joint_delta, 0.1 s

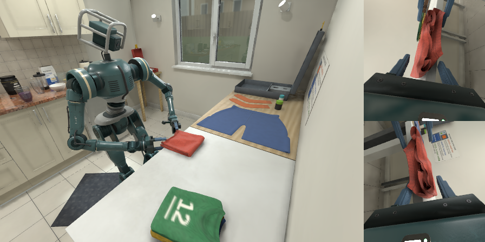R joints 9 26 -57 90 -138 -16 -107, 427 15 811, 69 72 -3, 5 0 100, 61. L joints 9 50 -59 92 -141 -31 -88, 424 152 811, 72 -69 -4, -5 0 -100, 72. Torso joints 430. Base. Camera 1034 -606 1460, -52 70 -49, 81 58 -3

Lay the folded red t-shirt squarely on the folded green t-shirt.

R503500499498499499500499 L500500500500500500500500 B500500500
